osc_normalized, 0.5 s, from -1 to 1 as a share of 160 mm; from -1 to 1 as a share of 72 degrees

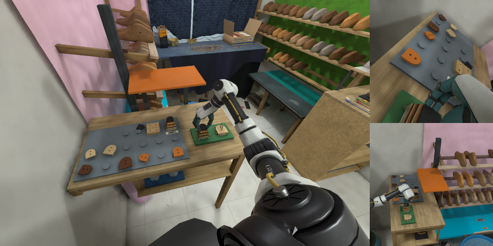R 471 -411 82, -1 0 -100, 33 94 -1, 32, tips 15 23 124, 23 70 125, 6 70 126, -11 43 56, -22 42 51. Base. Head -31 44. Camera 61 -49 624, 62 -38 -69, -52 -85 0

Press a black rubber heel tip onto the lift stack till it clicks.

[-0.002, -0.001, -0.003, -0.005, -0.003, 0.000, 0.64, 0.000, 0.000, 0.000, 0.000, 0.000, 0.000, 0.000, 0.000, 0.000, 0.000, 0.000, 0.000, 0.000, 0.000, 0.000, 0.000, 0.000, 0.000, 0.000, 0.000]
